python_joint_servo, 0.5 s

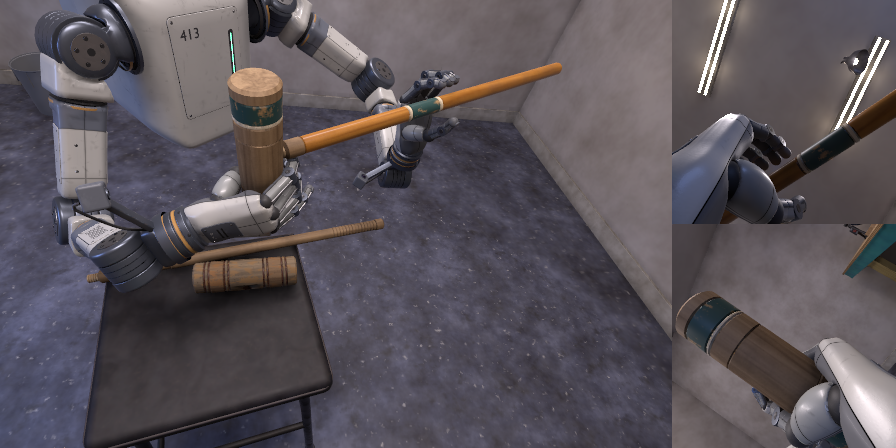R joints 9 24 9 110 120 -62 28, 397 -103 965, -27 92 27, 96 24 16, 3, tips 15 37 121, 20 63 123, 4 47 123, -13 55 121, -28 85 110. L joints 50 42 -76 83 -115 -96 153, 489 156 993, 71 -22 67, 66 -14 -74, 44, tips 15 -17 125, 21 -76 125, 4 -76 126, -13 -77 121, -28 -79 109. Torso joints 403. Camera 671 -355 1245, -38 56 -73, 75 66 12
right.servo_j([0.162, 0.416, 0.154, 1.923, 2.102, -1.077, 0.491])
right.gripper.move(0.003)
right.move_thumb(0.015, 0.037, 0.121)
right.move_index(0.020, 0.063, 0.123)
right.move_middle(0.004, 0.047, 0.123)
right.move_ring(-0.013, 0.055, 0.121)
right.move_little(-0.028, 0.085, 0.110)
left.servo_j([0.878, 0.729, -1.333, 1.454, -2.005, -1.672, 2.674])
left.gripper.move(0.044)
left.move_thumb(0.015, -0.017, 0.125)
left.move_index(0.021, -0.076, 0.125)
left.move_middle(0.004, -0.076, 0.126)
left.move_ring(-0.013, -0.077, 0.121)
left.move_little(-0.028, -0.079, 0.109)
torso.move(0.403)

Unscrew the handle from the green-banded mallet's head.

right.servo_j([0.161, 0.409, 0.155, 1.922, 2.107, -1.076, 0.484])
right.gripper.move(0.000)
right.move_thumb(0.015, 0.052, 0.116)
right.move_index(0.021, 0.057, 0.122)
right.move_middle(0.004, 0.046, 0.123)
right.move_little(-0.027, 0.085, 0.109)
left.servo_j([0.877, 0.730, -1.333, 1.455, -2.005, -1.672, 2.673])
left.gripper.move(0.024)
left.move_thumb(0.015, -0.028, 0.125)
left.move_index(0.021, -0.066, 0.125)
left.move_middle(0.004, -0.065, 0.126)
left.move_ring(-0.013, -0.067, 0.121)
left.move_little(-0.028, -0.069, 0.109)
